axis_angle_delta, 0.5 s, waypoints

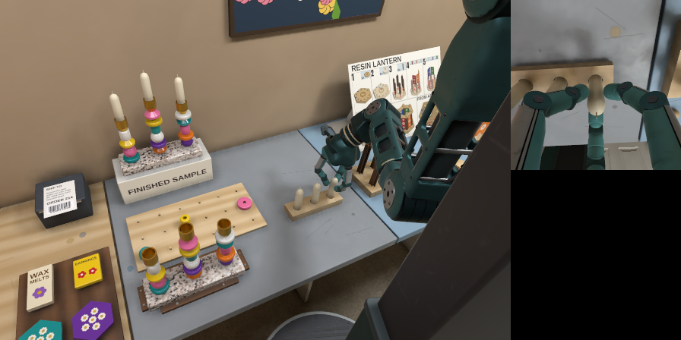R 357 27 79, 0 -1 -100, -22 -98 1, 22, tips 0 -18 153, 17 10 153, -18 10 152. Base. Camera -283 315 730, 73 -7 -68, -7 -100 3

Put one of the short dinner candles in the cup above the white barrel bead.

position: 0.0 0.1 2.4; gripper: 0.1; thumb: 0.0 1.4 -0.6; index: -1.6 -0.9 -0.8; middle: 1.5 -0.9 -0.8
base: 0.0 0.0 0.0
